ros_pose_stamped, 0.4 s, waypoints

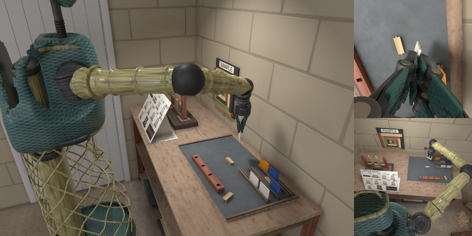R 844 -353 1023, 1 0 -100, 87 -49 1, 2. Base. Camera 125 -1334 1670, 31 84 -44, 94 -35 -2
pose: {position: {x: 0.8437, y: -0.3526, z: 1.0234}, orientation: {x: 0.863, y: 0.505, z: 0.004, w: 0.002}}
gripper: {position: 0.0024}
base: {forward: 0.0000, left: 0.0000, turn_left: 0.000}

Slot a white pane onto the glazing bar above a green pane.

pose: {position: {x: 0.8267, y: -0.2276, z: 1.0764}, orientation: {x: 0.954, y: 0.301, z: 0.003, w: -0.003}}
gripper: {position: 0.0000}
